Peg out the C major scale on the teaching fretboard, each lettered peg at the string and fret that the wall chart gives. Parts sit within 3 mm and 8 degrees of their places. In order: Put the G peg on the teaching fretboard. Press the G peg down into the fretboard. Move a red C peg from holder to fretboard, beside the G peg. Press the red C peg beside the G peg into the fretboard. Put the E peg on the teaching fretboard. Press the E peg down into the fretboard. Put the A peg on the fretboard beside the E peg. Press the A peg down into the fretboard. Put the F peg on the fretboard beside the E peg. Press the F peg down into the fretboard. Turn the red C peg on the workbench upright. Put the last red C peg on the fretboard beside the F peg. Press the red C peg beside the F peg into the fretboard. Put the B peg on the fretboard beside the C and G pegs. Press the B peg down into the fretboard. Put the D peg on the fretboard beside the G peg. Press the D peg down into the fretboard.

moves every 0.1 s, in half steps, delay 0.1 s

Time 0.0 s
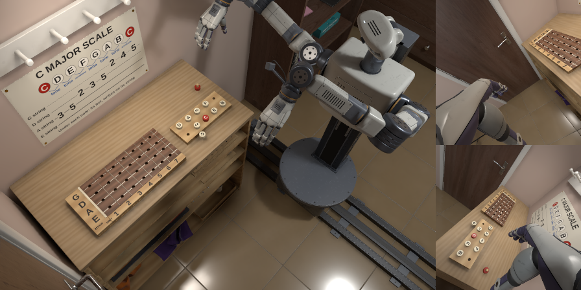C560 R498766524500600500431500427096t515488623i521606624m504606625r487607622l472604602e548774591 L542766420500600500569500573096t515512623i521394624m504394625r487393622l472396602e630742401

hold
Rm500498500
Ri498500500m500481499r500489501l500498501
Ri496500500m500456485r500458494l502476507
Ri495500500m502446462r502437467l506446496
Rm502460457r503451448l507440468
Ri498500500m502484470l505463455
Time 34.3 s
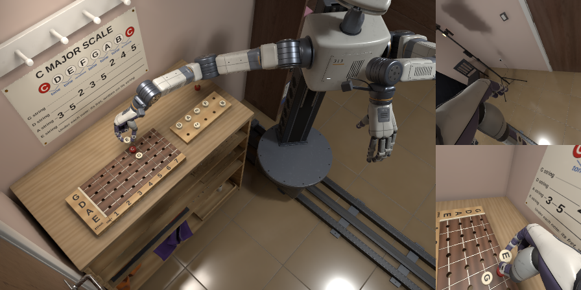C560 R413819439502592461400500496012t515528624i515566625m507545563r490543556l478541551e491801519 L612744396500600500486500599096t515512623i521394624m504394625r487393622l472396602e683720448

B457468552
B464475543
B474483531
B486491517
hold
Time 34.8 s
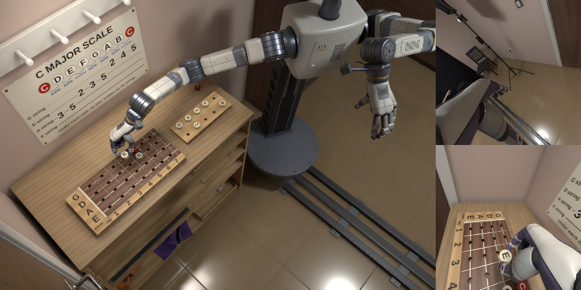C560 R413818424508592461402500480012t515528624i515566625m507545563r490543556l478541551e476801515 L616743413500600500471500596096t515512623i521394624m504394625r487393622l472396602e678720478

hold
hold
hold
hold
hold
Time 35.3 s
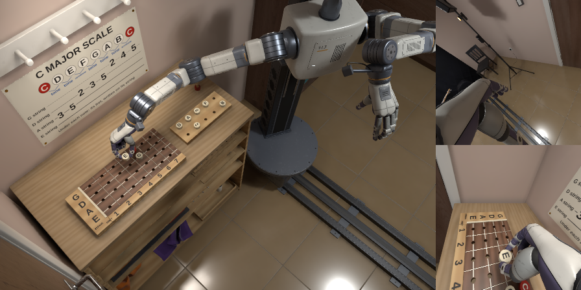C560 R413818423508592461402500480012t515528624i515566625m507545563r490543556l478541551e475801514 L617744412500600500470500596096t515512623i521394624m504394625r487393622l472396602e677720479

hold
hold
hold
hold
R477510480500502500500
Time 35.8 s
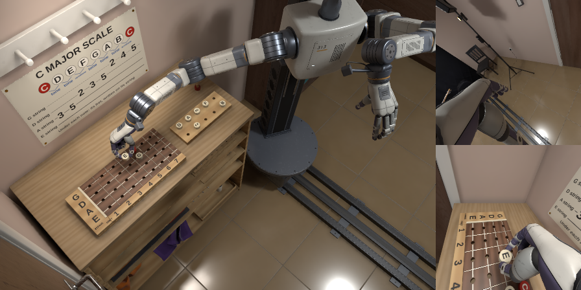C560 R413818423508592461402500480012t515528624i515566625m507545563r490543556l478541551e475801514 L617744413500600500470500596096t515512623i521394624m504394625r487393622l472396602e677720480

R453522458500506500500
R435532441500508500500
R430538436502508499500
R443534451501508502500
R459528469
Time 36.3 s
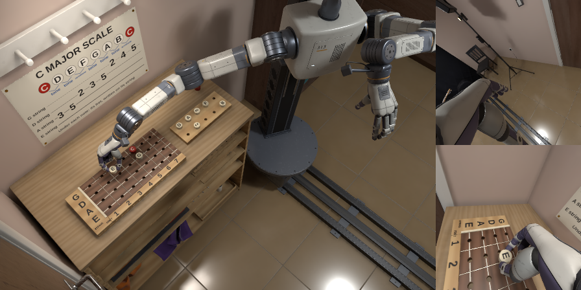C560 R400825411507592462401501484012t515528624i515566625m507545563r490543556l478541551e473792500 L617744412500600500470500595096t515512623i521394624m504394625r487393622l472396602e677720480

R470530478501506502500
R476528484e513484454
R485532492500504500500e513502469
R496528495e507508483
R499514498
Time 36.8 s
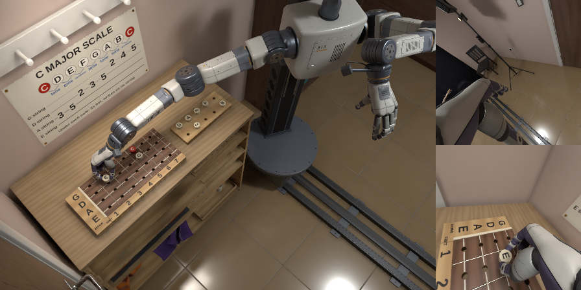C560 R394833407505592461401501488012t515528624i515566625m507545563r490543556l478541551e475786487 L617744412500600500470500596096t515512623i521394624m504394625r487393622l472396602e677720480

hold
hold
hold
R500504500501496502500t500513497i502487497
R499508498501492502500t501514496
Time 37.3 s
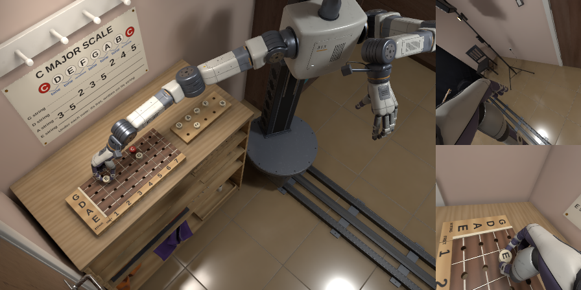C560 R394834407505592461401500488012t515528624i515566625m507545563r490543556l478541551e475787487 L617744413500600500470500596096t515512623i521394624m504394625r487393622l472396602e677720480

R499510498i502486496
R500510500
R500514500
R500516500t501514496
R500516500499500498500
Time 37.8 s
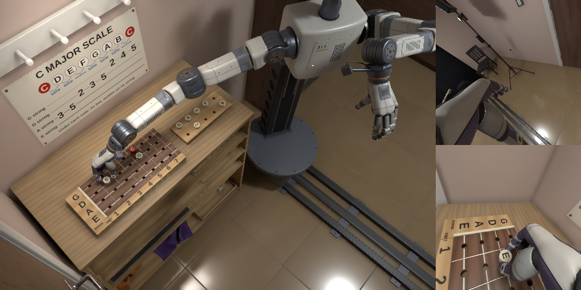C560 R394836406505592461401499485012t515528624i515565625m507545563r490543556l478541551e476788486 L617744413500600500470500596096t515512623i521394624m504394625r487393622l472396602e677720480

hold
hold
hold
R500502500t500511497i502490497
R500500500t500504499i501497499
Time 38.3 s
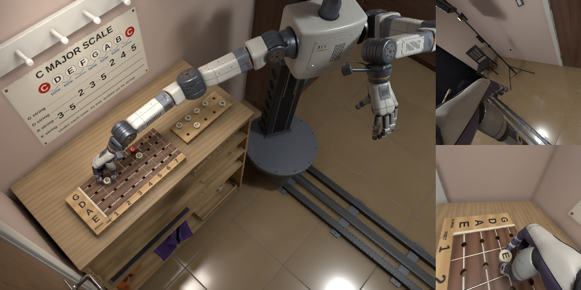C560 R394837406506592461401500485012t515528624i515565625m507545563r490543556l478541551e476788485 L617744413500600500470500596096t515512623i521394624m504394625r487393622l472396602e677720480

Rt500499500i500501500
R498496501t500497500i500503500
R498476501t500495500i500504500
R503460501t500489500i500510500m500499505r500500503l500499502
R514464504501500496500m500498507r500499504l500498505
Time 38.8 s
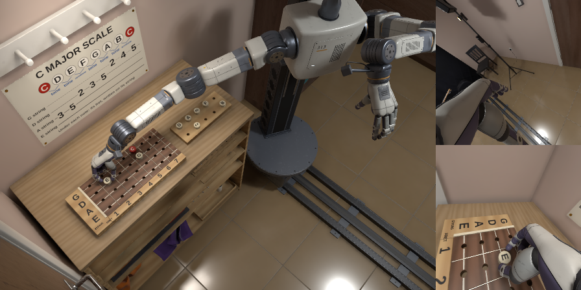C560 R393834406506592461401500485019t515524624i515570625m507545563r490543556l478541551e476787486 L617744412500600500470500596096t515512623i521394624m504394625r487393622l472396602e677720480

R525480507501500489500t500494500m500498507r500498507l500499504
R529496506502500487500m500500506r500499504
R528506504502500487500m500501505r500500503l500500502
R518510503r500500502
R507512502r500500502
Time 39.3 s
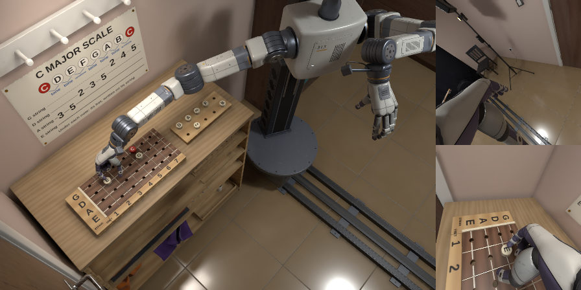C560 R400832408514592463402509485030t515516624i515577625m507544573r490541563l478540557e474787491 L617744413500600500470500596096t515512623i521394624m504394625r487393622l472396602e677720480

R503514501t500501500r500500502l501500502
R503518501
R502520499r500499501
R500526500l500499501
R500530500501500497500
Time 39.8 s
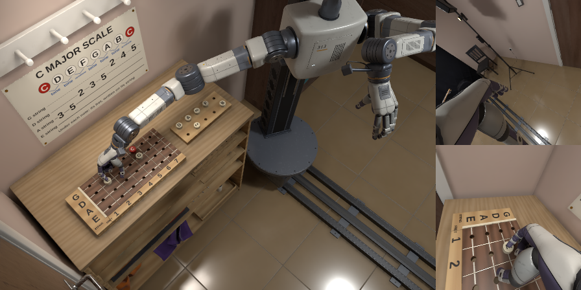C560 R401835408514591462402509485029t515516624i515577625m507544574r490540566l479540559e474789492 L617743413500600500470500596096t515512623i521394624m504394625r487393622l472396602e677720480

R500530500
R501528502i499502501
hold
hold
hold
R501494504
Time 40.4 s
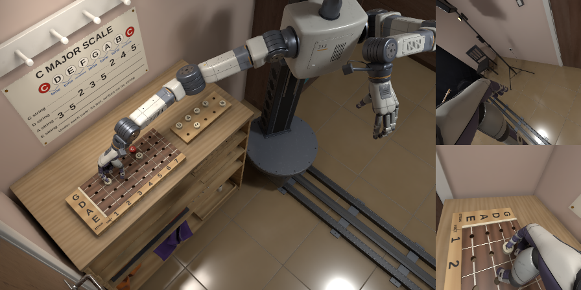C560 R401836408513591462401508485028t515516624i516575625m507544574r490540566l478539559e475790491 L618743413500600500470500596096t515512623i521394624m504394625r487393622l472396602e677720480

R507466508i498504501
R521458521499500498500i499502500
R538466540496500499500i500499500
R545474555
R555484567496502501500i501499500e511558589
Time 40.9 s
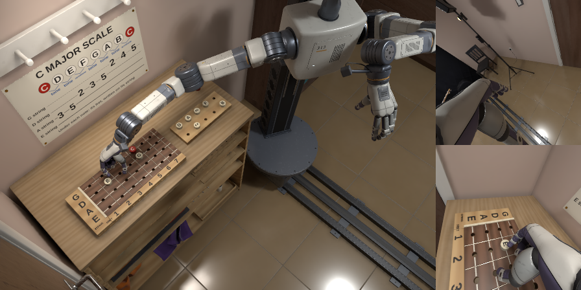C560 R405830412514591462402509485030t515516624i514578626m507544574r490540566l478539559e474794500 L617744412500600500470500596096t515512623i521394624m504394625r487393622l472396602e677720480

R569498581494502502500e523570608
R579506592494502502500e536572614
R585506597494502502500e547568609
R587506596494500502500e555560607
R586508594492500502500e562552602
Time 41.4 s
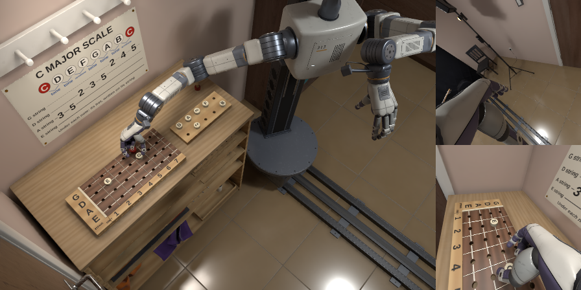C560 R422828433511590457401506487029t515517624i515577626m507544574r490540566l478539559e481811526 L617744413500600500470500596096t515512623i521394624m504394625r487393622l472396602e677720480

R586508593494500500500
R586510594494502500500
R588508594494500500500
R586508594494500502500e594526592
R588508594494500502500e602518592
